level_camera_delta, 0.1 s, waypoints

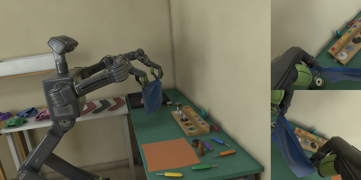R 0 407 1436, 9 100 3, 98 -8 -17, 0, tips 13 45 122, 22 53 126, 3 57 124, -12 49 122, -27 50 109. L 107 409 1588, 5 100 -8, -98 6 17, 0, tips 14 -47 121, 22 -57 127, 5 -61 123, -13 -54 122, -28 -56 109. Base. Camera 663, -4 29 96, 99 12 0

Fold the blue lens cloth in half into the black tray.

R500500500500499501500t507532481i496473486m501493497r500500500l500501500 L500501501500499500500t506470481i497527487m499506498r500500500 B500500500
